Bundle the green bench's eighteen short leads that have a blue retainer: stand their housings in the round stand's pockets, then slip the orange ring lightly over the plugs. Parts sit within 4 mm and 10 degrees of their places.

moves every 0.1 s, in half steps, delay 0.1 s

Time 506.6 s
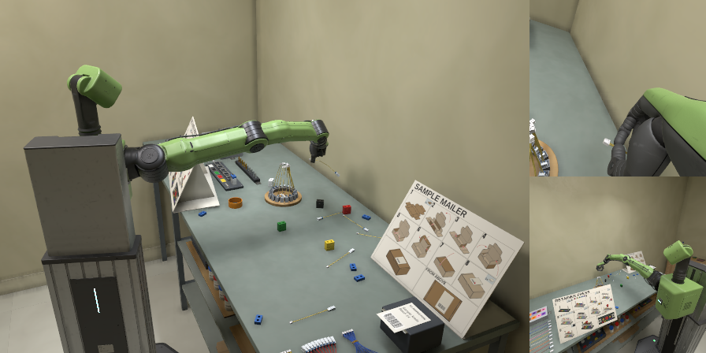C524 R552684700492598518533486593000t517538606i519551608m506544571r490540563e491632628

hold
hold
hold
B500500503
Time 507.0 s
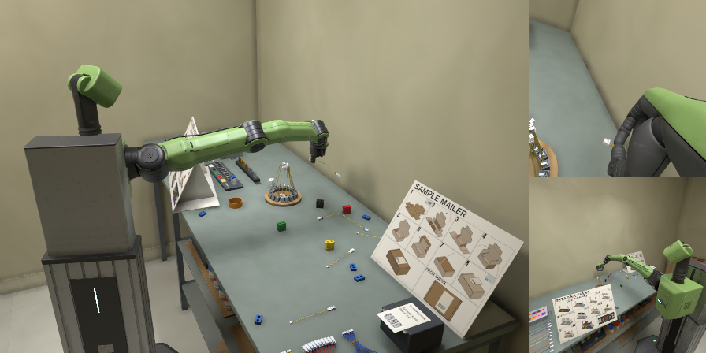C524 R552684700492598518533486593000t517538606i519551608m506544571r490540563e491632628

B500500516
B500500533
R497498505 B500500543
B500500540
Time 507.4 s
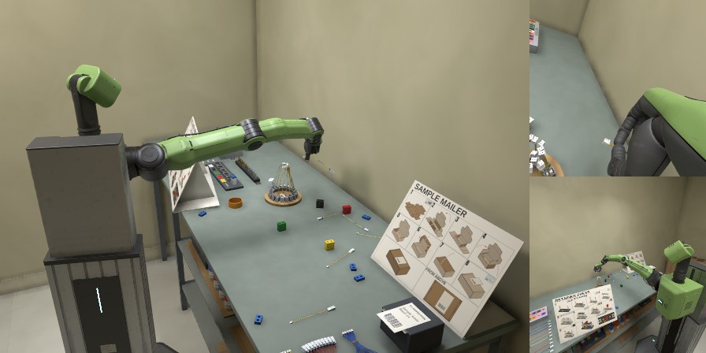C524 R544684711490598517527486595000t517538606i519551608m506544571r490540563e489632633

B500500524
hold
R504500492
hold
